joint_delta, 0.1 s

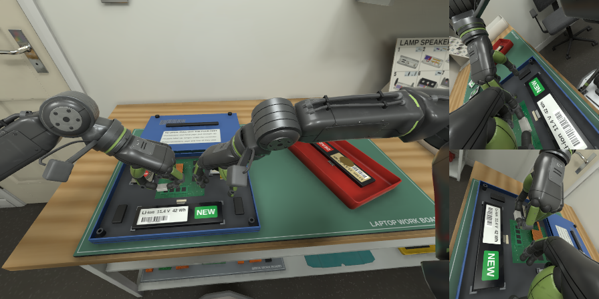R joints 104 40 -94 128 83 -58 38, 361 -24 844, -4 -2 -100, 56 83 -4, 57, tips 15 11 124, 24 83 125, 6 83 125, -10 40 66, -22 39 60. L joints 78 49 -64 117 107 -75 -26, 367 100 852, 0 0 -100, 6 100 0, 11, tips 17 -29 107, 18 -63 109, 6 -45 63, -10 -43 56, -22 -42 51. Torso joints 232. Base. Head -7 43. Camera 104 -10 1207, 72 -9 -68, -12 -99 0

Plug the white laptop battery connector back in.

R472533516444630518215499t500500500i500500500r500499499l501500500 L496468463517457541538489t500491495i502511494m500500500r500500500l500500500 B500500500
